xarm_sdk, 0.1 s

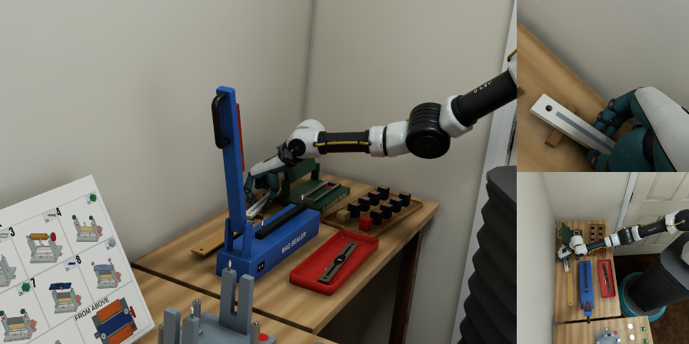R 503 -602 21, 0 0 -100, 89 -45 0, 19, tips 15 31 124, 24 65 125, 6 65 125, -10 40 62, -21 39 56. Base. Camera 715 1134 748, -11 -93 -34, -99 9 7
arm.set_servo_cartesian([502.7, -602.1, 21.4, -179.9, 0.1, 63.2])
arm.set_gripper_position(166)
arm.move_thumb(15.3, 31.3, 123.8)
arm.move_index(24.0, 65.1, 124.9)
arm.move_middle(5.9, 65.0, 124.6)
arm.move_ring(-9.7, 40.1, 62.5)
arm.move_little(-20.7, 38.9, 56.3)
base.move(0.0, 0.0, 0.0)

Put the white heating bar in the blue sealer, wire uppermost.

arm.set_servo_cartesian([502.4, -601.7, 24.3, -179.9, 0.1, 63.2])
arm.set_gripper_position(34)
arm.move_thumb(17.1, 51.0, 117.2)
arm.move_index(22.7, 55.3, 122.1)
arm.move_middle(5.4, 55.5, 121.0)
arm.move_ring(-9.7, 40.2, 60.3)
arm.move_little(-20.3, 38.9, 54.1)
base.move(0.1, 0.1, 0.0)
